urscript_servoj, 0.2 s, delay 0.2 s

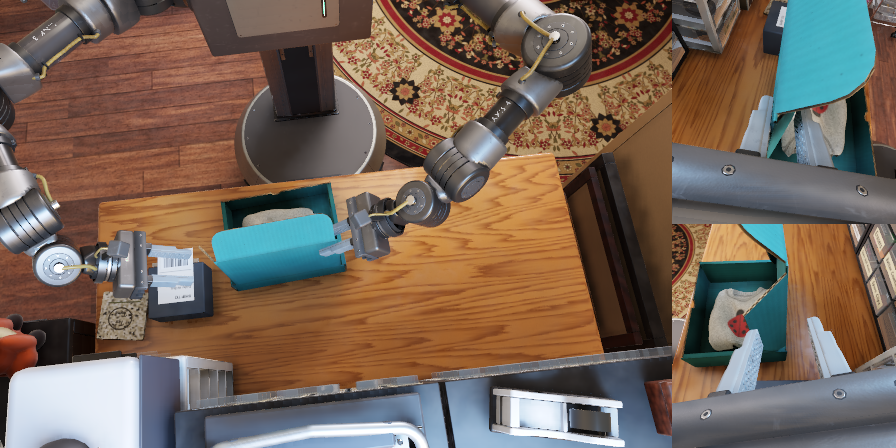R joints 105 49 -106 82 -39 50 -135, 628 -237 230, 4 82 -57, 97 10 22, 44. L joints 109 30 -118 94 -13 26 -96, 611 25 215, 7 -82 -57, -100 -3 -8, 22. Torso joints 629. Base. Camera 862 39 1160, -29 1 -96, 12 99 -3
servoj([1.8357, 0.8488, -1.8535, 1.4252, -0.6808, 0.8721, -2.3495]) # right
rq_move(152) # right
servoj([1.8966, 0.5170, -2.0512, 1.6469, -0.2188, 0.4483, -1.6755]) # left
rq_move(204) # left
set_torso([0.629])
set_base([0.000, 0.000, 0.0000])

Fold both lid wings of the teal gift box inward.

servoj([1.8251, 0.7451, -1.9071, 1.2767, -0.7513, 1.0227, -2.3173]) # right
rq_move(143) # right
servoj([1.8982, 0.5171, -2.0507, 1.6505, -0.2192, 0.4443, -1.6746]) # left
rq_move(205) # left
